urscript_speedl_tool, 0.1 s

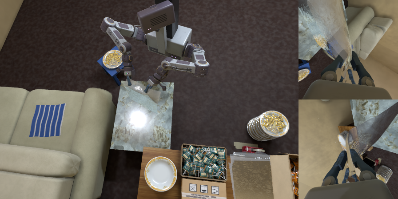R -279 1174 571, 0 60 -80, 7 80 60, 1. L -159 1177 512, -64 60 -49, -43 -80 -42, 2. Base. Camera 1987, -11 93 35, 99 12 0

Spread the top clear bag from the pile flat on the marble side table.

speedl(in_tool([0.091, -0.124, 0.164, 0.11, 0.03, -0.04]), a=5) # right
rq_move(255) # right
speedl(in_tool([0.082, 0.122, 0.162, -0.11, 0.02, 0.04]), a=5) # left
rq_move(253) # left
set_base([0.000, 0.000, 0.00])
